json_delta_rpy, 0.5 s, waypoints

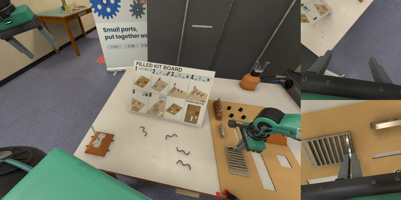R 551 -221 817, 3 0 -100, 97 23 3, 4. L 383 570 1193, 29 -4 -96, -66 72 -23, 83. Base. Camera 128 36 1386, 65 30 -70, 42 -91 0

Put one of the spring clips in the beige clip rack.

{"right": {"position": {"x": -0.2, "y": -0.4, "z": 0.0}, "rotation": {"roll": 0.1, "pitch": 0.0, "yaw": 0.0}, "grip": 0.00}, "left": {"position": {"x": 19.6, "y": -47.7, "z": -37.7}, "rotation": {"roll": 3.4, "pitch": -2.3, "yaw": -20.5}}}
